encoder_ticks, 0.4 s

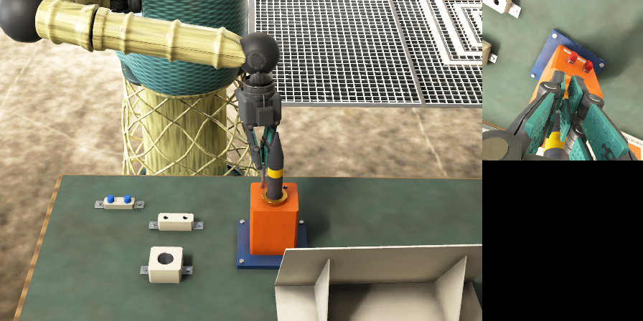R joints 112 22 77 98 99 80 -108, 753 68 209, 21 0 -98, -5 100 -1, 7. Torso joints 551. Base. Camera 1971 -217 1201, -77 15 -62, 19 98 0
3327,2294,2929,3164,3169,2958,817,7,551,0,0,2048

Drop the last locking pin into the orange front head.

3321,2293,2924,3166,3162,2950,820,0,550,0,0,2048
